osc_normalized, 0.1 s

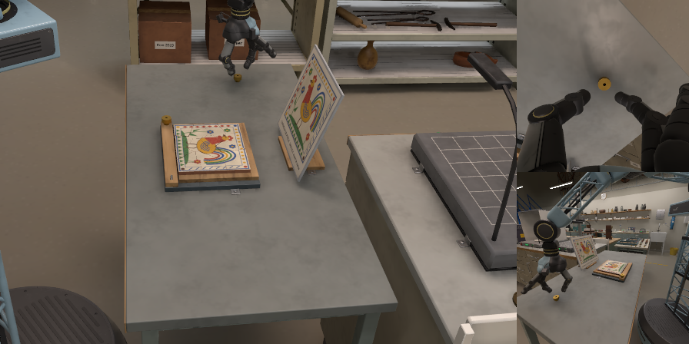R 930 186 63, 6 1 -100, 100 3 6, 43, tips 0 -34 175, 30 125 157, 0 32 178, -30 124 157. Base. Camera -353 -1253 1013, 57 58 -58, 75 -66 7

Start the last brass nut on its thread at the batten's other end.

[0.007, 0.021, -0.025, 0.000, 0.000, 0.000, 0.44, 0.000, 0.000, 0.000, 0.000, 0.000, 0.000, 0.000, 0.000, 0.000, 0.000, 0.000, 0.000, 0.000, 0.000, 0.000]
